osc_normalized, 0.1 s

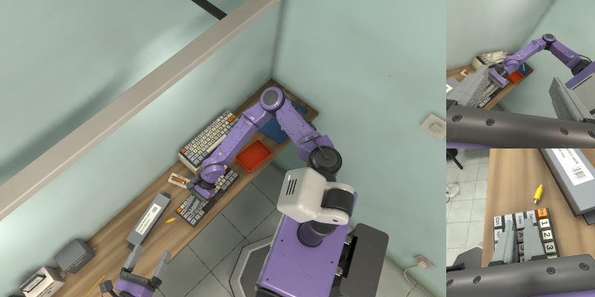R 469 -29 48, 20 71 -68, 96 -27 0, 15. L 432 206 385, 7 -99 -14, -90 -13 41, 94. Base. Camera 157 264 1376, 20 -40 -89, -91 -41 -3

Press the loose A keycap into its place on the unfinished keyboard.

[0.000, 0.000, 0.000, 0.000, 0.000, 0.000, 0.56, 0.000, 0.000, 0.000, 0.000, 0.000, 0.000, -1.00, 0.000, 0.000, 0.000]
